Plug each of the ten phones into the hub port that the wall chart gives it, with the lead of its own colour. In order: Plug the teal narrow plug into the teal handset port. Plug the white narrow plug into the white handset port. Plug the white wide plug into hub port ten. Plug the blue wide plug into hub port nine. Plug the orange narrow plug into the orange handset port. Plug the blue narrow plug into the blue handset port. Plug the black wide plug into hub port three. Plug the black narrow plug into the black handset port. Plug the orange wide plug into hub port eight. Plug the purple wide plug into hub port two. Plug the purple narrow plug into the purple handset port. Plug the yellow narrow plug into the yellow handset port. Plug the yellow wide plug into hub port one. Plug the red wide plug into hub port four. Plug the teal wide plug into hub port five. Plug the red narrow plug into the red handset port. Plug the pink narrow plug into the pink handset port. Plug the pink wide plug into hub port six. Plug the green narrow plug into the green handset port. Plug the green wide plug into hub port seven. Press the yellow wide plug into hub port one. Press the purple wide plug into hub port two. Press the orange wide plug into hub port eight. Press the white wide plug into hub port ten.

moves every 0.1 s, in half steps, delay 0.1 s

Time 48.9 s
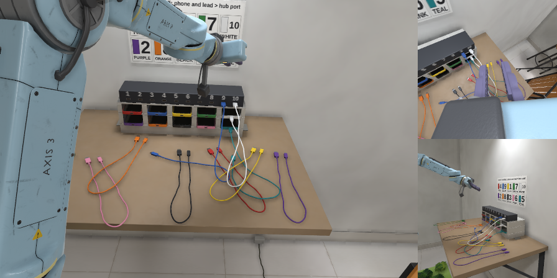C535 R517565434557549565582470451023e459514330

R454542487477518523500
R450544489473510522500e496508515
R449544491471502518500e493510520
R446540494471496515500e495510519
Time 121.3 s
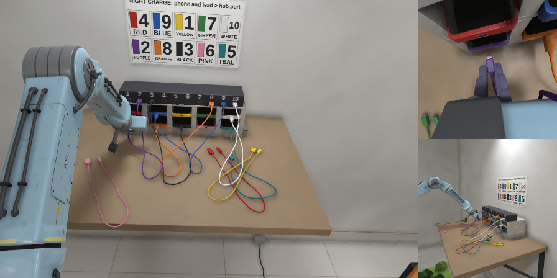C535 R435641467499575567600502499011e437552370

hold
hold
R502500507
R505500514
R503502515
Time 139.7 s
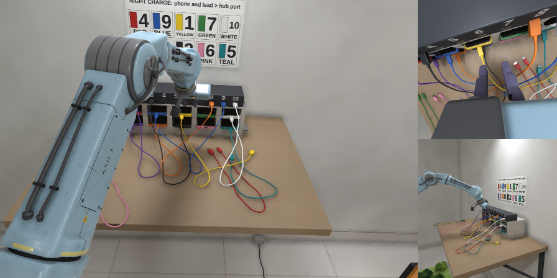C535 R489612463502588548600501493023e467545363

R593496451480518503500
R595502449480518503500
R594502446480520503500
R594502446480520503500
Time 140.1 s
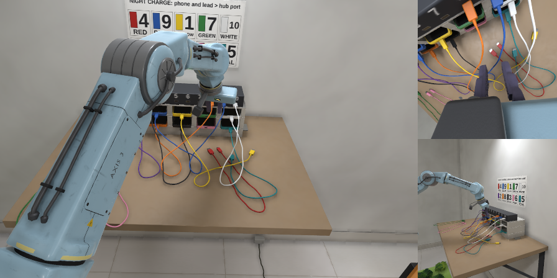C535 R507611453505593536598502481023e474545361

R594502446481518505500
R595502449481518505500
R587502453484518505500
R572502459486514505500
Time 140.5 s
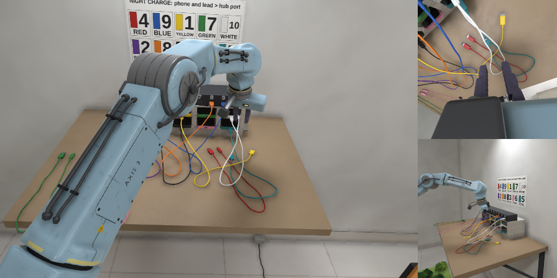C535 R530611440506598520594501465023e484550361

R553502470489510504500
R531502483493506502500
R513500493
hold
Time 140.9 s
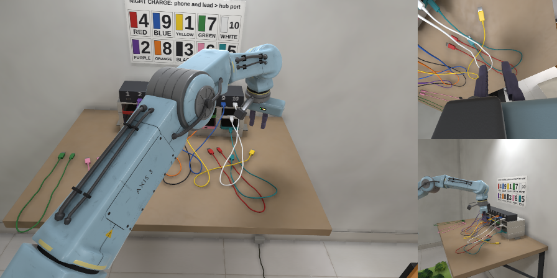C535 R540611434505599513591501459023e491556361

hold
hold
hold
hold
R496500502508502496500
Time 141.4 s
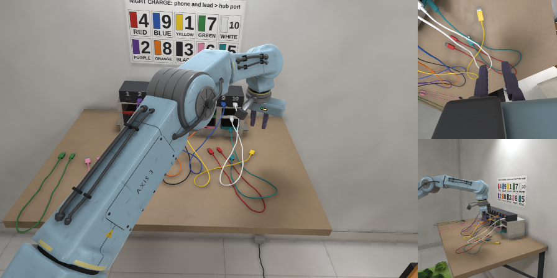C535 R540611434505599513591501459023e491556360

R490500503519502492500e472446481
R482498501527500488500e461430472
R482500501533502487500e461428465
R483506502531502486500
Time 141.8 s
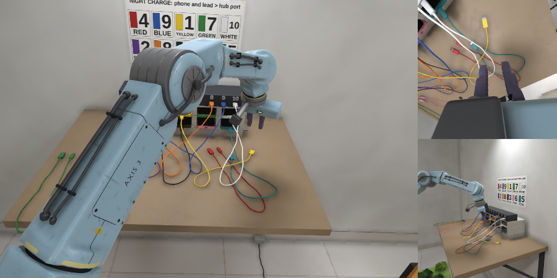C535 R537612435511595528591501458023e486547357

R490516507524502488500
R499534517516502492500
R511556529508500496500
R516572535
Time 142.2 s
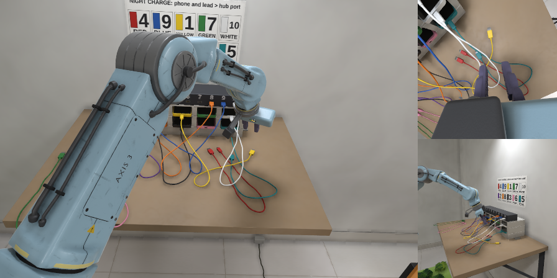C535 R536615436519589542590501457023e483540353

R516576538
R518576536
R516576535
R516576535
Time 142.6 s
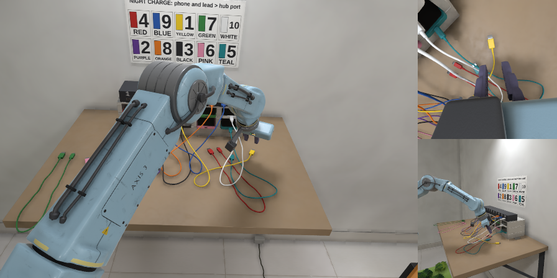C535 R540634445519589542590501457023e488554361

R515572537
R513566533
R510548523
R507528513
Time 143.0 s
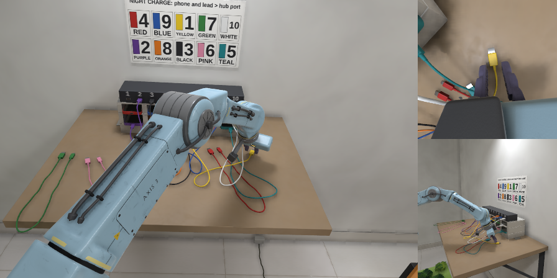C535 R543649452519589542590501457023e492571368

R504514508
R502508504
hold
R500502500500500500490
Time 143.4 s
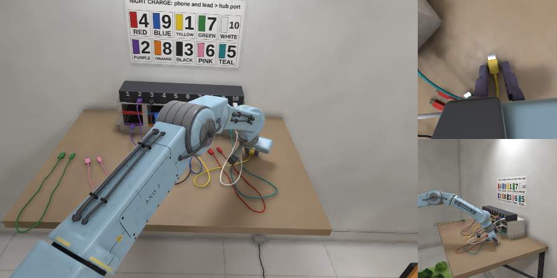C535 R544652454519589542590501457023e493576369

R500502500500500500477
hold
hold
hold
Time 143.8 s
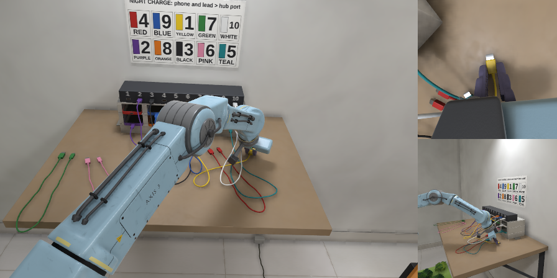C535 R544652454519588543590501457015e493576369

hold
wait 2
R502488494
R507472480500502500500
R520462455500510500500
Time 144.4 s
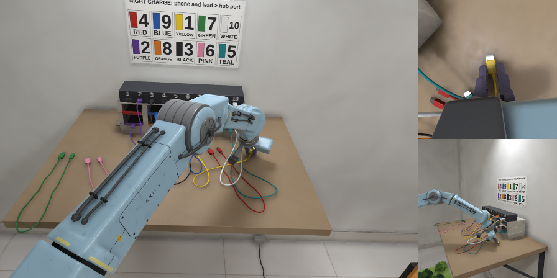C535 R544650453519589542590501457015e493575369

R531466430500518500500
R537470412500522500500
R533472404500524500500
R516476401499520502500
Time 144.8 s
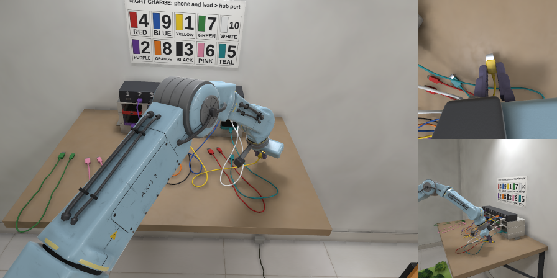C535 R550643437525588540584501445015e493561362

R498482398499514502500
R482488398500510500500
R470492401
R455492407499500502500
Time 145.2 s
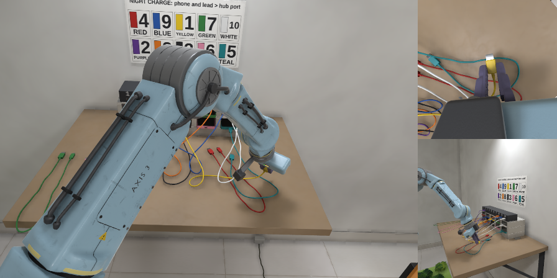C535 R549640415529588538578502437015e492544352

R447492411496496502500
R433488426496486502500
R418486439495478504500
R410484453494472505500
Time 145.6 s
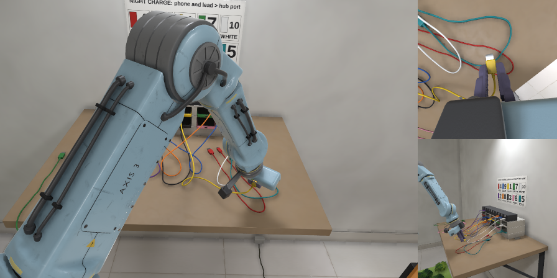C535 R536637397525589537582501442015e490531339

R404484467494468505500
R401480474495466504500
R398476482496468502500
R398470498497470500500
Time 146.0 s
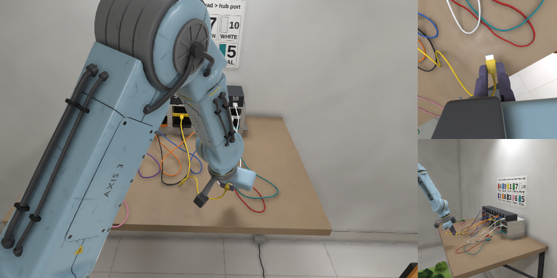C535 R517634390516591538591501459015e486522329

R402466513500474500500
R406464524503480500500
R408462530506482499500
R408460535506482499500
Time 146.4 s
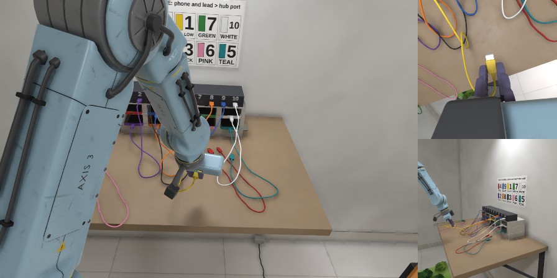C535 R493626393508591541598501479015e475515325

R408460535506484499500
R411464540504486501500
R413466547504486501500
R418470558504488501500
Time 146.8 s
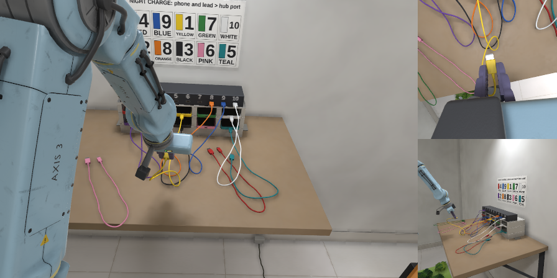C535 R476618400504589545599501490015e463512324

R422472566503492500500
R430478572
R433480577500498500500
R435480578500496500500
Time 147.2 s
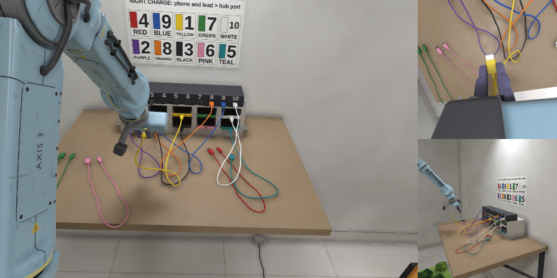C535 R457612416501589546600501496015e452513330

R433480580
R435484581502498501500
R439488582502498501500
R450498588
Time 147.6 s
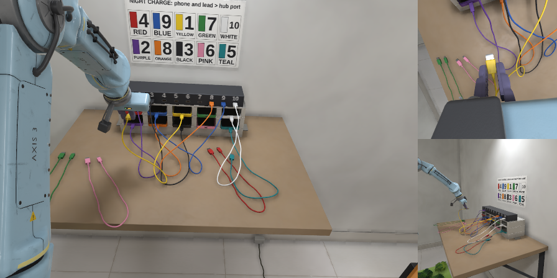C535 R445608432500589546600501498015e443519340

R456508593501498498500
R468520597e471568571
R476526597
R481528587
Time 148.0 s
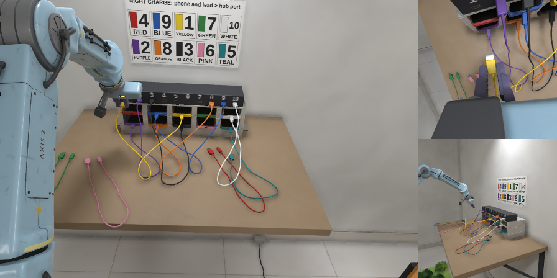C535 R435610454499589546600501499015e436531354

R488526571
R495524546
R499520524
R501510511
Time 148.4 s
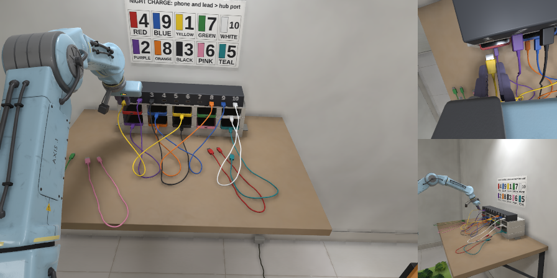C535 R432616468499588547600501499015e434546366

hold
hold
hold
hold
R503500510
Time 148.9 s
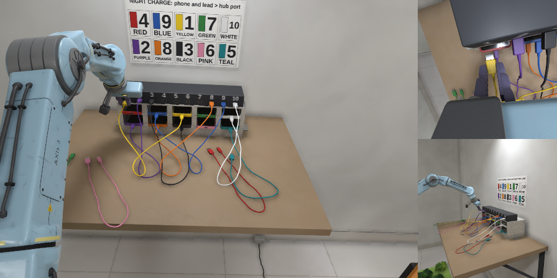C535 R433617469499588547600501499015e434548367

R504500518
R504502518
R501500516
R501500516
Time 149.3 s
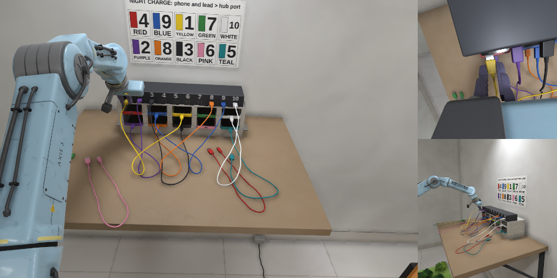C535 R433617471499588547600501499015e435551369

R501500518
R500500523
R500500526
R500500520
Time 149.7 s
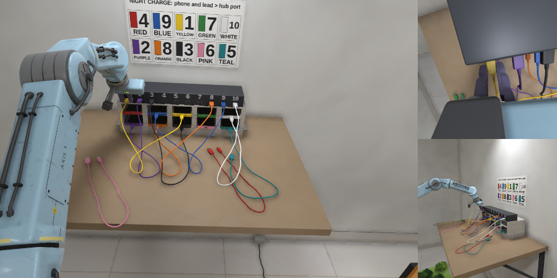C535 R433617475499589546600501499015e435555371

hold
hold
R500500507
R500500500506498499510
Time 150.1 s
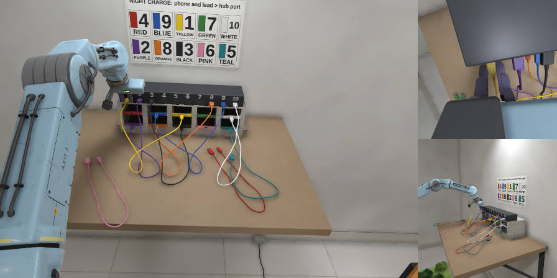C535 R433617475499589545600501499015e435556372

R500500500503498500508
R500500500
hold
R500496497
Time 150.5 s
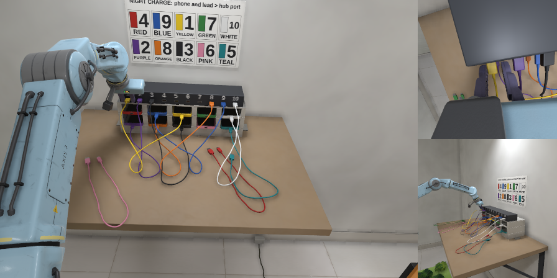C535 R433617475499589546600501500023e435555371

R499486492
R499474482
R513470470
R535472461497496500500
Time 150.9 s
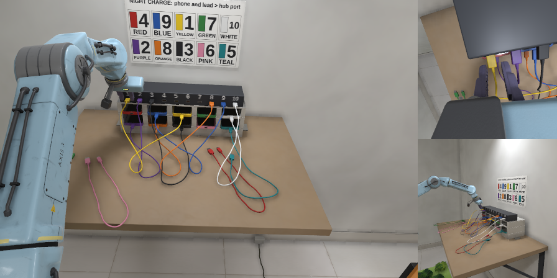C535 R433613472499588547600501500023e435551369

R564484456493492500500
R584496453490490500500
R593504461487488500500
R597504466487488500500
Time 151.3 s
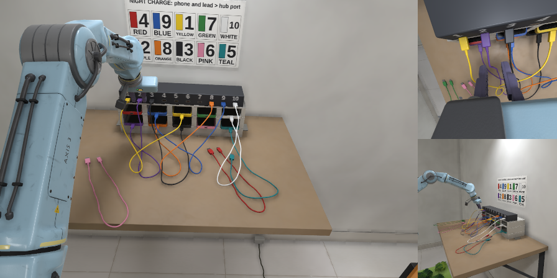C535 R448610462497591542600501506023e443541363

R598504467488488499500
R598502462488488499500
R595502462488488499500
R593504461490488497500
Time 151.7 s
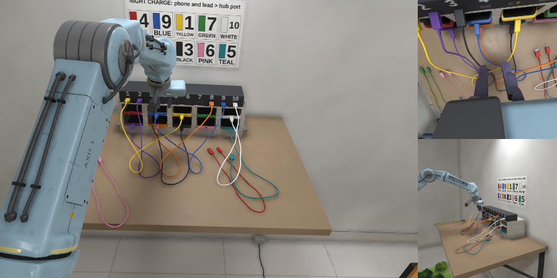C535 R469611454494594533599501515023e458539361

R595504459490488497500
R596502458487488497500
R597502459487488497500
R593504461490488497500
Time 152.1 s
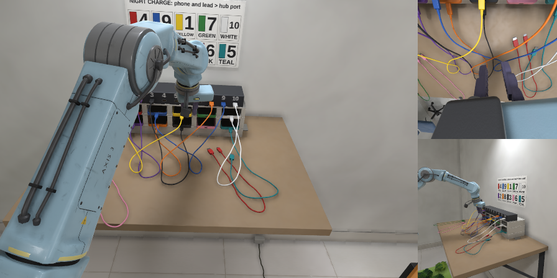C535 R489611445493597525597501524023e470539358

R595504459490488497500
R595504459490490497500
R584502463491490495500
R572502469492490497500
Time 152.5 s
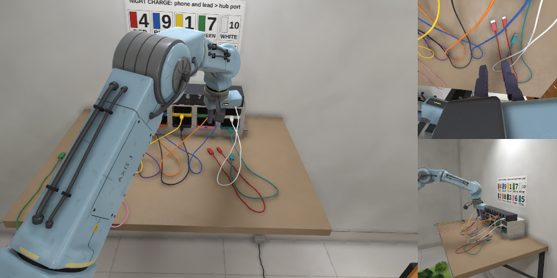C535 R510612436493598517595501532023e480541356

R549502479494494498500
R530502488
R512500494498498499500
R504500498
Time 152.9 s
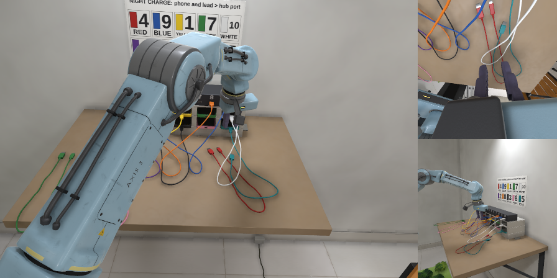C535 R519612432494599513593501536023e486544355

hold
hold
hold
R499500494508500503500
R500500490517498508500
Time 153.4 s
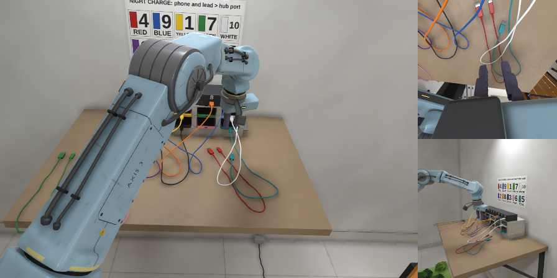C535 R519612432494599514593501536023e486544355

R503498480530496513500
R502502471544496519500e540452425
R503500467547496521500
R502500471543496520500
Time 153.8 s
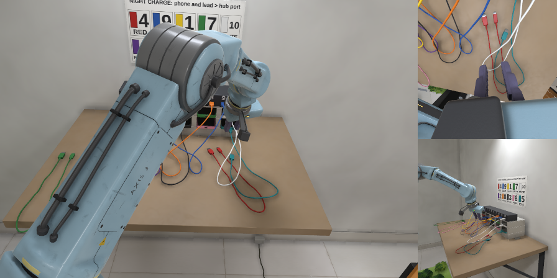C535 R519613427483591537592501539023e492536344

R498510486532498514500
R494520501521498509500
R486538522511498506500
R483556535503500502500
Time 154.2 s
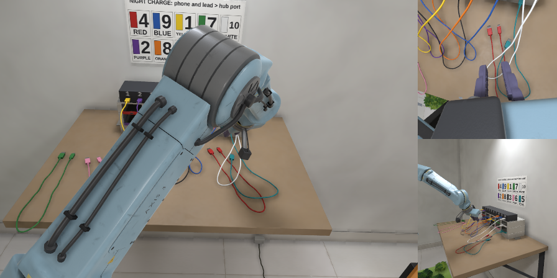C535 R519615425474580555591501541023e502534332

R480562543
R479562544
R481562544
R480564543
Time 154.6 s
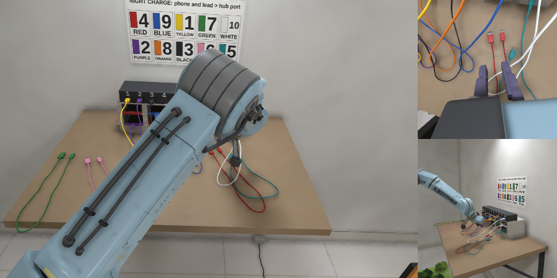C535 R514629435474579555591501541023e505544340

R480564543
R480564543
R480560543
R481554538
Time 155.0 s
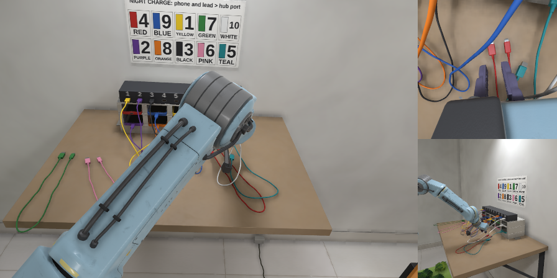C535 R510643444474579555591502541023e505555350

R485542529
R491526518
R497514510
R496508505
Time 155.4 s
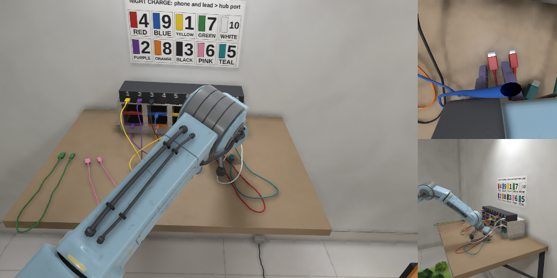C535 R508650450474579555591501541023e504564356

R498504503
R498504503500500500477
hold
hold
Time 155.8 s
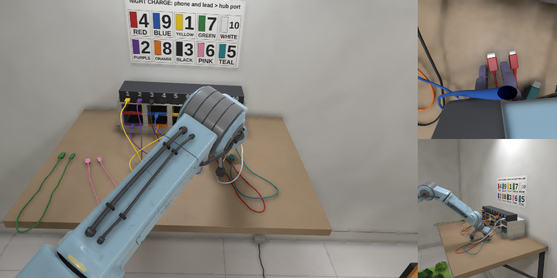C535 R508651450474579555591501541021e504565357

hold
hold
hold
R503490490
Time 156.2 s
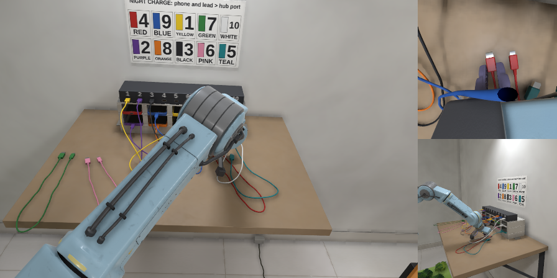C535 R508651450474579555591501541015e504565357

R509474479
R519448462
R527430445
R530420438
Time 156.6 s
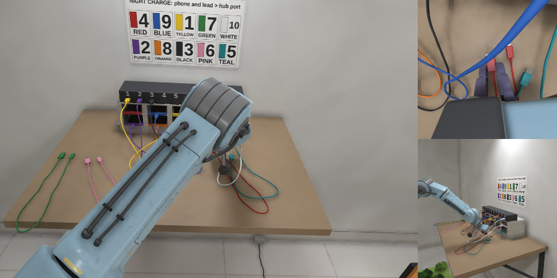C535 R510643444474579556591501541015e505559353

R526420440
R520426447
R512430459499502502500e482442458
R482438491499508502500
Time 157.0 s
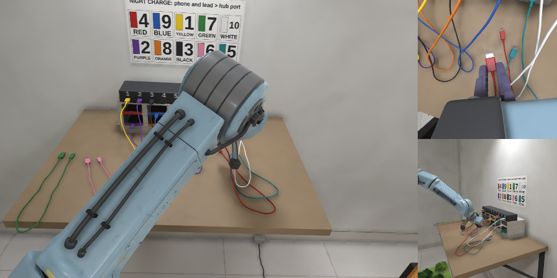C535 R515627432475579556591501541015e506544340

R449446524500512500500
R429452546501516498500
R424456553500518500500
R420462557500518500500
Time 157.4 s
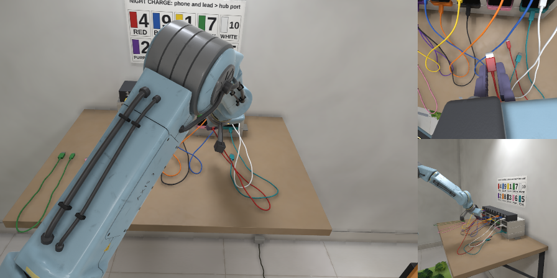C535 R504615437480579558595501531015e495535340

R418470561501518498500
R415482561503520500500
R412492561502520501500
R411494563500520500500
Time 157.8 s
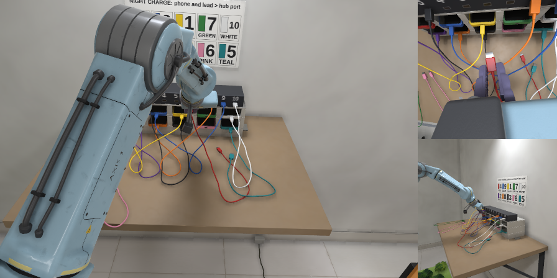C535 R486610450488579561598502517015e478532348

R414496560501520498500
R421496553501518498500
R435500546500516500500
R457520533500510500500
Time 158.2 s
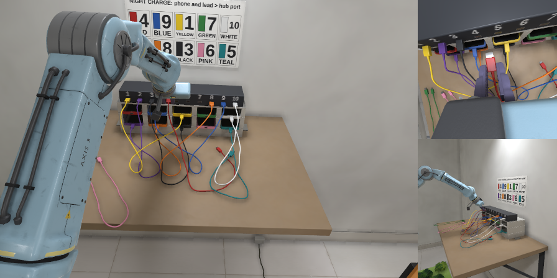C535 R469609463497579562600501503015e458535357

R479536521
R493534515500502500500
R497524513
R500512507
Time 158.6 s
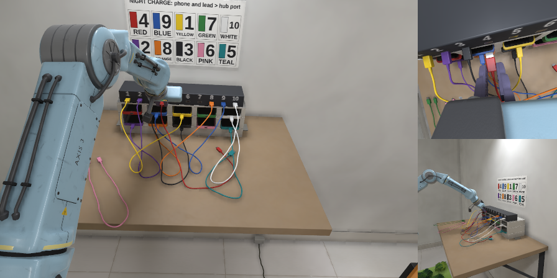C535 R464615468499579562600501500015e451541363

hold
hold
R500500500
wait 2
R503500510
